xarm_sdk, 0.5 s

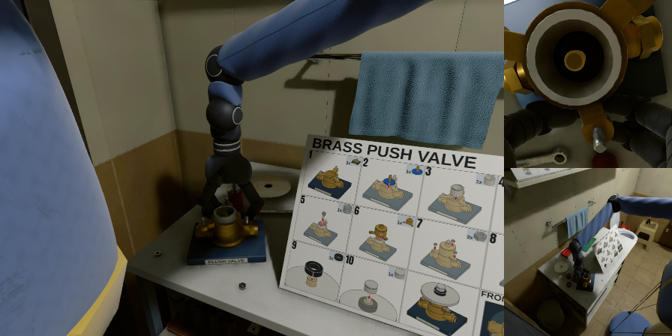R 671 34 830, -1 0 -100, -3 100 0, 21, tips 0 -22 159, 15 21 160, -15 21 160. Camera 69 -281 1276, 84 36 -42, 37 -93 -4
arm.set_servo_cartesian([671.5, 33.7, 830.1, 179.9, -0.4, -178.0])
arm.set_gripper_position(115)
arm.move_thumb(0.0, -22.3, 158.8)
arm.move_index(15.2, 20.8, 160.0)
arm.move_middle(-15.2, 20.8, 160.3)

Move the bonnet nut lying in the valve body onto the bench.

arm.set_servo_cartesian([671.9, 33.9, 819.5, 179.9, -0.5, -178.0])
arm.set_gripper_position(116)
arm.move_thumb(0.0, -22.2, 158.8)
arm.move_index(15.2, 20.9, 159.9)
arm.move_middle(-15.2, 21.1, 160.5)
